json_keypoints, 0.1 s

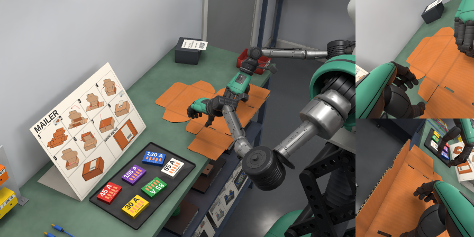R 464 -2 911, 1 0 -100, -2 100 0, 82, tips 15 -2 124, 21 96 125, 4 96 125, -13 97 122, -28 97 106. L 486 211 963, 18 -5 -98, -93 33 -18, 38, tips 15 -21 124, 21 -74 125, 4 -74 125, -12 -75 122, -28 -77 109. Base. Camera -252 1230 2043, 49 -58 -65, -77 -64 -1
{"right": {"points": [462.4, -2.9, 1030.7, 465.0, -53.7, 910.5, 462.6, 48.7, 910.8], "thumb": [14.6, -1.5, 124.4], "index": [21.4, 95.8, 125.5], "middle": [4.1, 95.9, 124.8], "ring": [-12.5, 97.1, 121.7], "little": [-28.3, 97.2, 105.5]}, "left": {"points": [464.6, 216.2, 1080.7, 459.4, 220.2, 957.5, 512.7, 201.2, 968.1], "thumb": [15.3, -21.5, 123.7], "index": [20.9, -73.8, 125.0], "middle": [4.4, -74.3, 124.8], "ring": [-12.3, -75.1, 121.7], "little": [-27.8, -76.9, 109.1]}, "base": [0.0, 0.0, 0.000]}

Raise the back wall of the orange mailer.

{"right": {"points": [437.3, -4.1, 1030.3, 432.4, -54.7, 909.8, 440.9, 49.1, 910.9], "thumb": [14.8, -3.1, 124.0], "index": [21.4, 96.2, 125.5], "middle": [4.2, 96.3, 124.5], "ring": [-12.6, 97.3, 121.6]}, "left": {"points": [499.5, 252.2, 1072.5, 492.3, 255.9, 949.2, 544.6, 229.8, 959.6], "thumb": [15.5, -19.5, 123.8], "index": [20.9, -73.9, 125.2], "middle": [4.4, -73.8, 124.3], "ring": [-12.4, -74.9, 121.7], "little": [-27.8, -76.7, 109.1]}, "base": [-0.1, 0.0, 0.000]}
